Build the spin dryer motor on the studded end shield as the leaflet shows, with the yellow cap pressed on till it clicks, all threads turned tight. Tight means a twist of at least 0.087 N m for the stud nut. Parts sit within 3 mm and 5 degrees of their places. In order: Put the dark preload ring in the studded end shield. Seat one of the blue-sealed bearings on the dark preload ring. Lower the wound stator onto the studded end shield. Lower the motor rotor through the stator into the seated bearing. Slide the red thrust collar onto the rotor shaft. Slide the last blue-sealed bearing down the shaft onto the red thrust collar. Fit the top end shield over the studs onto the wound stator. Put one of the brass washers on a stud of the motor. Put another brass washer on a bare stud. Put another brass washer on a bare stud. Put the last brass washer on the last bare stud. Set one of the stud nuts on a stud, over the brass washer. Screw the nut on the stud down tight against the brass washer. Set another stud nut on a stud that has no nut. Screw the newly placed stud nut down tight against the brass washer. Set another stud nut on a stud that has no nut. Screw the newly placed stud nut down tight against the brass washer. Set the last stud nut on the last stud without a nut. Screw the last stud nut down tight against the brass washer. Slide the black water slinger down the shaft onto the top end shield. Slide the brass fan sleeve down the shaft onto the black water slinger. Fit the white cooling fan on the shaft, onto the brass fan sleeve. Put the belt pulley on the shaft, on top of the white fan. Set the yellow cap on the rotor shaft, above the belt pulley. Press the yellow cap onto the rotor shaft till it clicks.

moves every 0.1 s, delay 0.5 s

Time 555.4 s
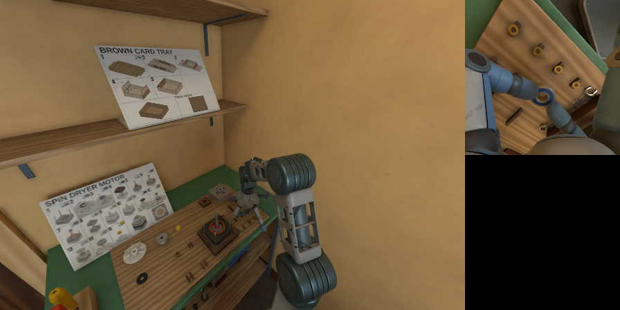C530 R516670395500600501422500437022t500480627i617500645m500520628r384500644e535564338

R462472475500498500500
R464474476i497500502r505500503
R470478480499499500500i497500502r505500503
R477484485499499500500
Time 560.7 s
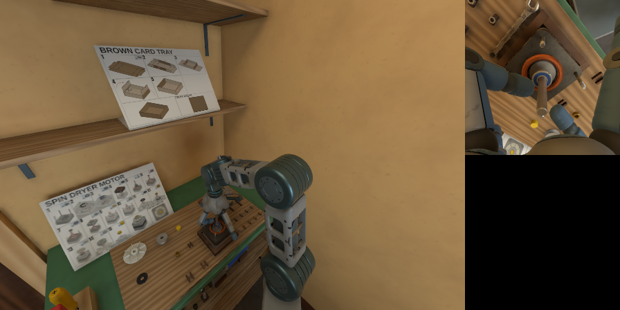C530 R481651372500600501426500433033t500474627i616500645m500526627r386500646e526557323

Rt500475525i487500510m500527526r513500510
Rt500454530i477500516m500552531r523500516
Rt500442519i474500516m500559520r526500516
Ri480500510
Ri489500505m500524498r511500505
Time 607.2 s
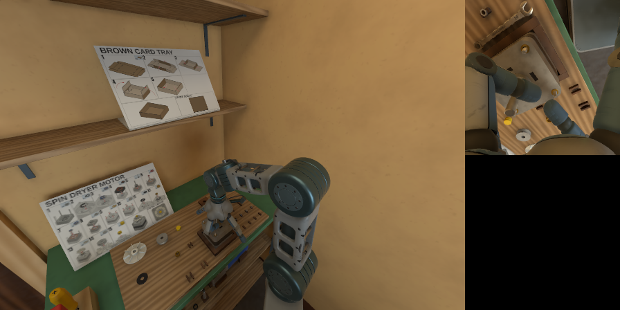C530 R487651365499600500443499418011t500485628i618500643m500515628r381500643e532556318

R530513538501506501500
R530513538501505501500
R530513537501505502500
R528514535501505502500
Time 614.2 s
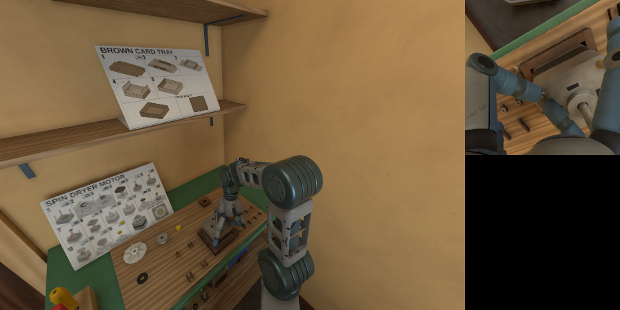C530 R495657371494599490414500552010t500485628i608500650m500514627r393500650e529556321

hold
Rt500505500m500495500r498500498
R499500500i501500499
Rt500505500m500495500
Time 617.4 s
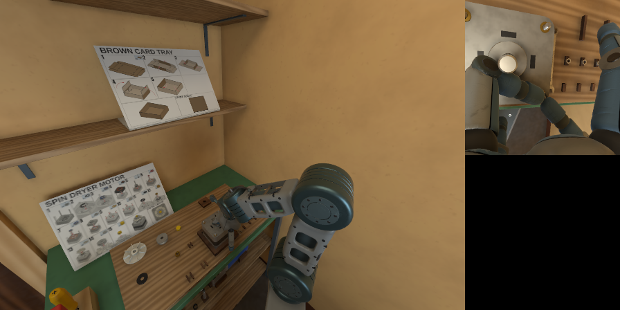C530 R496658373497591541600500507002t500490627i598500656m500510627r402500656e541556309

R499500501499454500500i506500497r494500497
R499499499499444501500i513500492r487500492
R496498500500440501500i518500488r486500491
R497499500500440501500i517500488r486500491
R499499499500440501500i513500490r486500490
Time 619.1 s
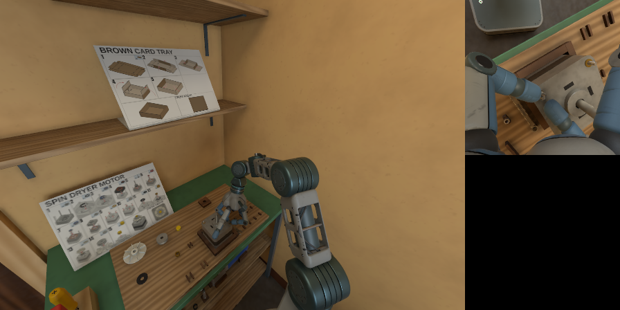C530 R495658370484591463408499538012t500485628i624500638m500516628r376500638e538569342

hold
Rt500505500m500495500
R500500500500502500500t500505500m500495500
R500500500500512500500t500501500m500499500
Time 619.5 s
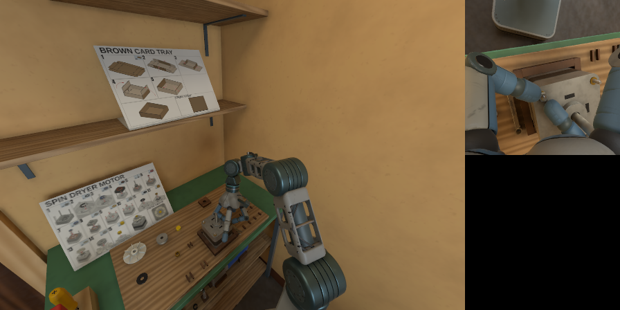C530 R496658370493591460401500517012t500485628i624500638m500516628r376500638e535571344

R499500500500525500500t500502497i499500501m500496496r501500501
R499501500500540500500t500504494i496500504m500493492r504500504
R499501500500553500500t500506493i493500506m500491491r507500506
R500500500500558501500t500506494i493500506r507500506e525484464
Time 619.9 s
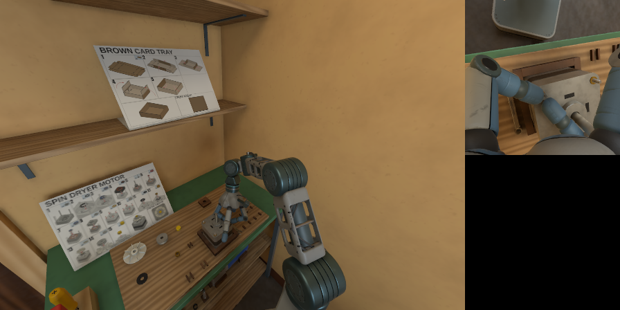C530 R496658370493591460402500517003t500489628i624500638m500511628r376500638e535571344

R500499500500559501500i493500506m500492493r507500506
R500499500500559500500i493500505r507500505
R500500500500559500500i493500505r507500505
R500500500500559500500
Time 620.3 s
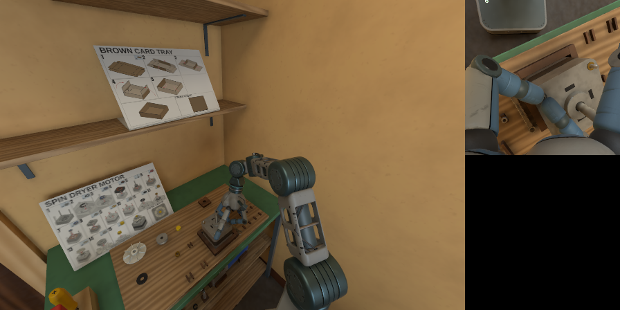C530 R495658370480592465414500551002t500489628i623500639m500511627r377500639e539568340

R500500500500559500500i493500504r507500504
R500500500500558500500
R500500500500558500500i494500504r506500504
R500500500500559500500i494500504r507500504
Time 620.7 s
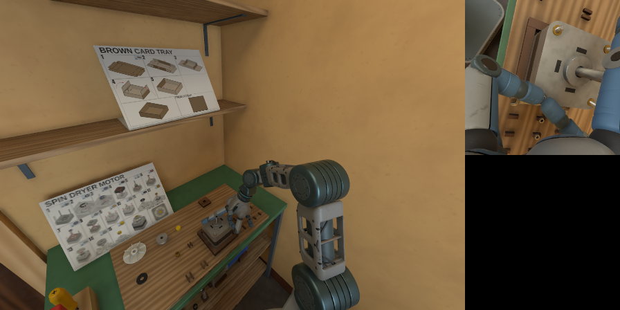C530 R494658371460592494486500599002t500489627i615500646m500511627r385500646e547560323

R500500500500555499500
R500499500501534499500i499500500r502500501
R499499500501512499500i502500499r501500500
R500500500500502500500i502500499r501500500
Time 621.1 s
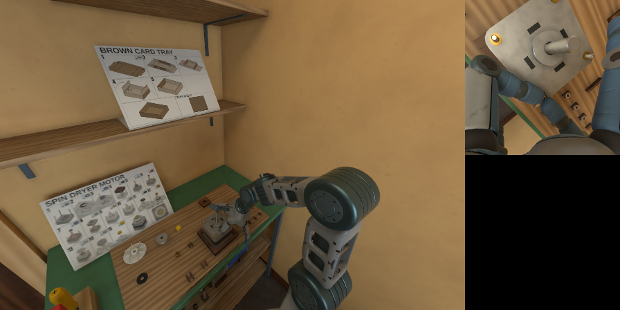C530 R495658372470592527568500573002t500489627i607500651m500511627r393500651e548556308

Ri499500500r502500501
Ri501500499r503500501
Rt500505496m500494495
Rt500502498i502500499m500498498r500500499
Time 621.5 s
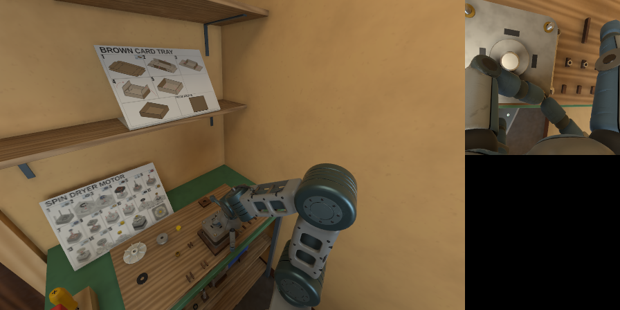C530 R496658373496591540600500509002t500489628i602500655m500511627r399500655e542556309

R500500500500497500500t500499500m500501500r498500499
R500500500500487500500t500496500i500500501m500504500
R500499500500476500500t500495500m500504500
R499499501500460500500i501500500m500504500r498500499
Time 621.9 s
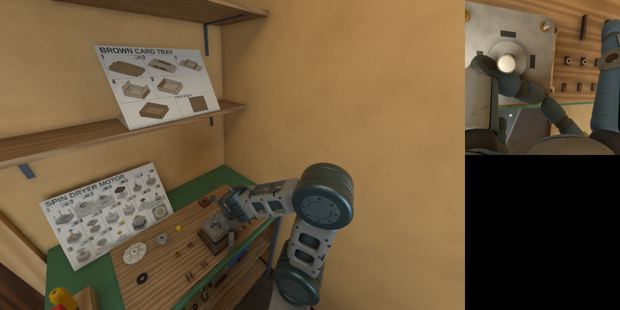C530 R496658373497591541600500507002t500489628i603500654m500511627r400500655e541556310

R498499501500447500500t500499500i508500495r489500494
R498499501500442501500i510500493r482500489e511503507
R498498500499441501500i515500488r483500489
R499499499499440501500r487500490
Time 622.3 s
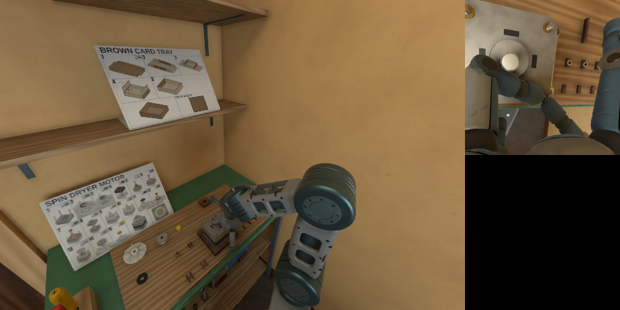C530 R496658373494591540599500515004t500488627i605500653m500511627r400500654e543556309

R498499499499440501500i509500493r492500493
R500500498499440501500i505500495r495500495
R501501498499440501500r497500497
R502502499499441500500i502500498r498500498
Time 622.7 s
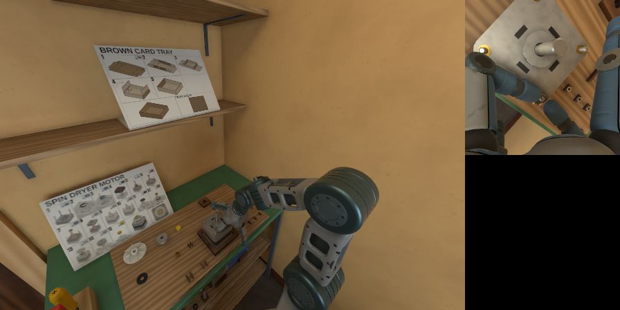C530 R494658373473592530573499569011t500484627i608500651m500515627r395500652e548556308

R502502500499441500500
R502502500500440500500i501500499
R501502500500444499500e475520528
R500501500499466498500
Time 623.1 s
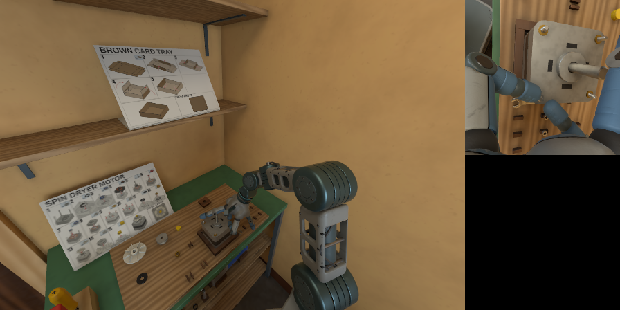C530 R493657371460592497492500600011t500485627i621500641m500515627r379500640e547560323

R500501500499488499500
hold
hold
Rt500505500m500495500
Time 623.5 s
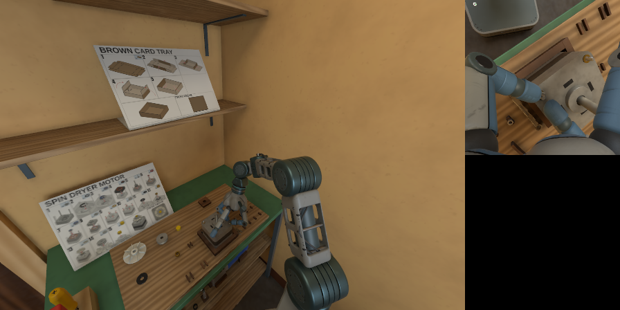C530 R495658370480591465411499546011t500485627i623500639m500515627r376500638e539568340

R500500500501501499500
R500500500t500505500
R500500500500502500500t500505500m500495500
R499500500500511500500t500501499m500499499
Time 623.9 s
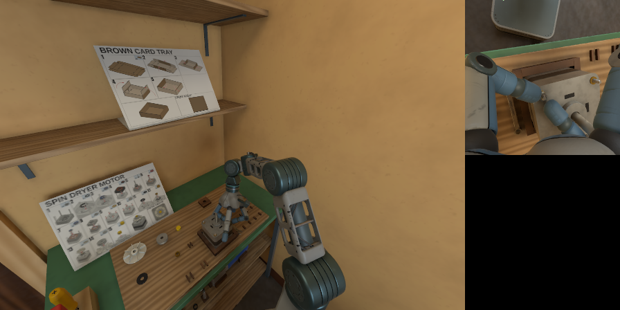C530 R495658370492591460401499517011t500485627i624500639m500515627r376500638e534571345

R499500500500524500500t500503496i498500502m500495495r503500503
R499501500500541500500t500505494i495500505m500492492r505500505
R499500500500553500500t500506494i493500506m500491491r507500506
R500499500500558501500i493500506r507500505
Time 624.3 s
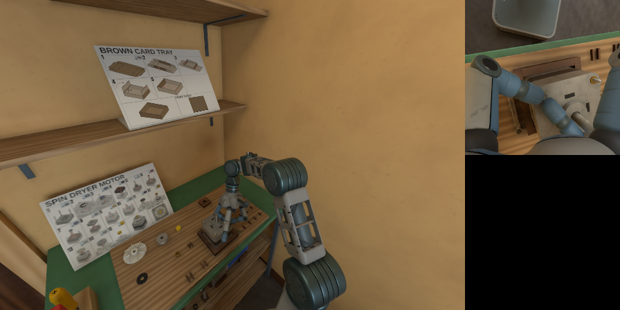C530 R496658370493592460402500518003t500489628i624500639m500512628r376500638e534571344

R500500500500559501500i493500506r507500505
R500500501500559500500i493500505r507500505
R500500501500559500500i494500504m500491492r507500505
R500500501500559500500i495500503r507500505e509490457
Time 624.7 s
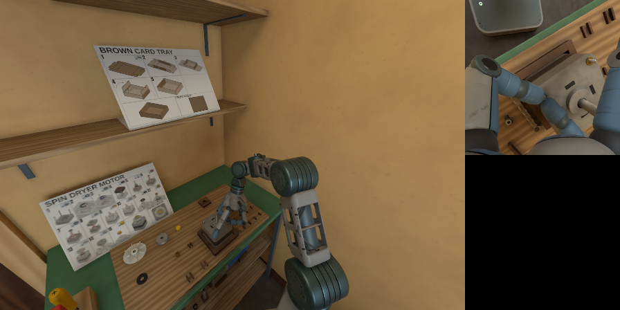C530 R495658370476592468420501560003t500489628i621500641m500511627r379500641e539568340

R500500500500558500500i494500504r507500505
R500500500500558500500i493500504r507500504
R500500501500559500500i493500504r507500504
R500500500500559500500
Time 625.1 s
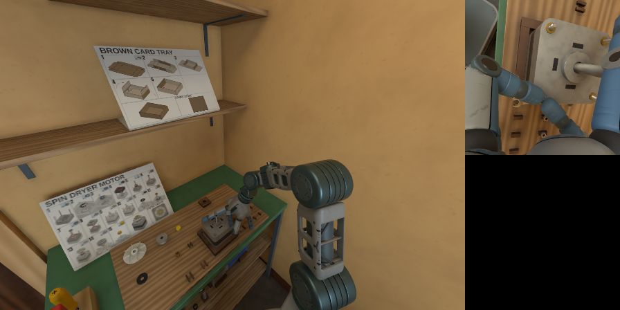C530 R494658371460591499497500600003t500489628i613500648m500511627r387500647e547560323

R500500500500555500500i496500502r504500502
R500500500500534500500i496500502r503500501
R500500500500512500500
R500500500500502500500i497500501r503500501
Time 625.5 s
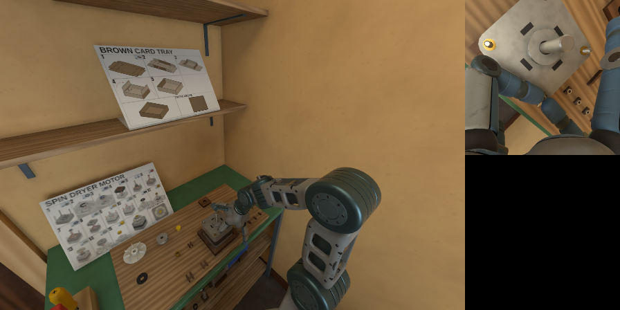C530 R495658372474591531576500565003t500489628i606500652m500511627r396500653e549556308

hold
Ri498500501
Rt500505496m500493494
Rt500502499i501500500m500498498r499500500
